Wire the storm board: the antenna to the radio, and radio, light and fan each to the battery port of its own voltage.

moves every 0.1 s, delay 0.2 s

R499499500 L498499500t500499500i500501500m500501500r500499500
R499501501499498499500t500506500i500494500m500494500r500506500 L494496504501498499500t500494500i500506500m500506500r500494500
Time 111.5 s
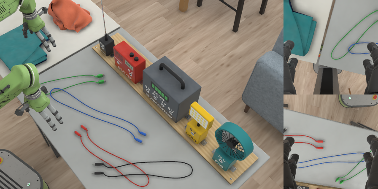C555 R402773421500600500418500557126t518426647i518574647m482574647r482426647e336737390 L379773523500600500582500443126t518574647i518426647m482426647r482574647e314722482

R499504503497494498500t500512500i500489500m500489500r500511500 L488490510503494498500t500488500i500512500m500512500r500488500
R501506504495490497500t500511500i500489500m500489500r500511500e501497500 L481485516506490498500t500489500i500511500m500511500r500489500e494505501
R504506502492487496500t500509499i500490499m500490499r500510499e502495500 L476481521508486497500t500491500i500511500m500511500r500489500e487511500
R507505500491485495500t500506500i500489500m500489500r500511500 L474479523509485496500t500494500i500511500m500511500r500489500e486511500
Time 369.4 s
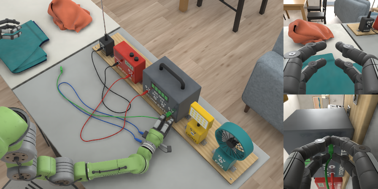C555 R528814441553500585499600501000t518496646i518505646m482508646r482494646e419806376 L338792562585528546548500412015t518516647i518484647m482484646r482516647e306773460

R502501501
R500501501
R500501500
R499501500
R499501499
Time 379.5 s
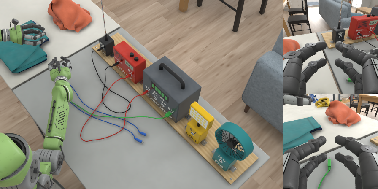C555 R395804517476526593597501524014t518485647i518515647m482516647r482484647e408788382 L376781541590528532534500406015t518516647i518484647m482484646r482516647e329762444

R500502499500500500500
R500499499
hold
R500501499
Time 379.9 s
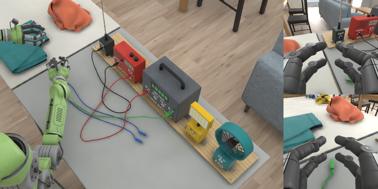C555 R394807518477527593597500524014t518485647i518515647m482516647r482484647e408789382 L376781541591528532534500406015t518516647i518484647m482484646r482516647e329762444

R501512499
R502523499
R502529499
R501527499
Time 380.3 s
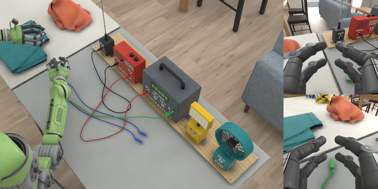C555 R394811519476527593597500524014t518485647i518515647m482516647r482484647e408790383 L376781541591528532534500406015t518516647i518484647m482484646r482516647e329762444

R500522499
R500513499
R500505499
R500501498
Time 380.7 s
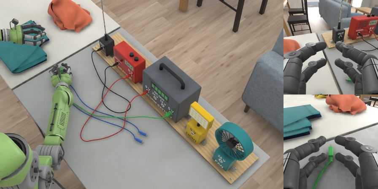C555 R394822519476527593597500524014t518485647i518515647m482516647r482484647e408792384 L376781541591528532534500406015t518516647i518484647m482484646r482516647e329762444

hold
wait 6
Rt500505500i500495500m500495500r500505500
hold
Rt500505500i500494500m500495500r500505500
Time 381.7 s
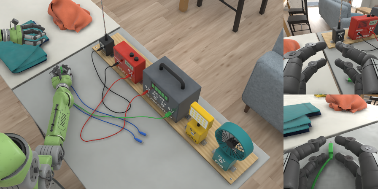C555 R394823519476527593597500524014t518485647i518515647m482516647r482485647e408792384 L376781541591528532534500406015t518516647i518484647m482484646r482516647e329762444

Rt500505500i500494500m500495500r500505500
Rt500505500i500494500m500495500r500505500
Rt500505500i500494500m500499500r500501500
Rt500505500i500494499m500500499r500500499
